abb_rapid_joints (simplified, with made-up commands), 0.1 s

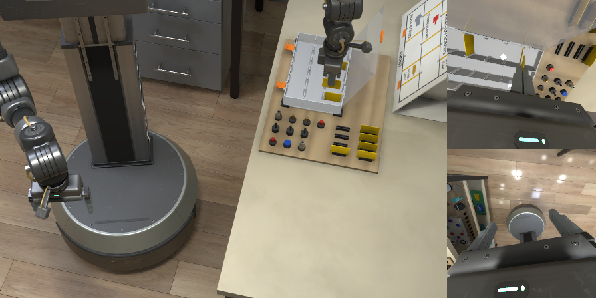R joints 25 -10 -25 87 7 -114 21, 519 -53 157, 0 0 -100, 0 -100 0, 110. L joints 27 98 -102 99 -14 -4 -19, 119 677 104, 2 5 -100, 95 -30 0, 1. Torso joints 888. Base. Camera 1341 258 1554, -57 5 -82, 8 100 1
T_ROB_R: MoveAbsJ [25.3,-9.7,-25.5,86.7,6.6,-113.7,20.9], v10, fine, tool0;
T_ROB_R: g_MoveTo 110.0;
T_ROB_L: MoveAbsJ [27.3,98.4,-102.0,98.9,-14.3,-4.0,-19.1], v10, fine, tool0;
T_ROB_L: g_MoveTo 0.6;
Set_torso [888.4];
Set_base [0.0,0.0,0.0];

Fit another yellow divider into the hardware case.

T_ROB_R: MoveAbsJ [25.2,-9.7,-25.5,86.5,6.6,-113.4,20.9], v10, fine, tool0;
T_ROB_L: MoveAbsJ [22.4,99.3,-110.3,98.7,-1.2,-2.9,-20.8], v400, fine, tool0;
T_ROB_L: g_MoveTo 0.0;
Set_torso [889.3];
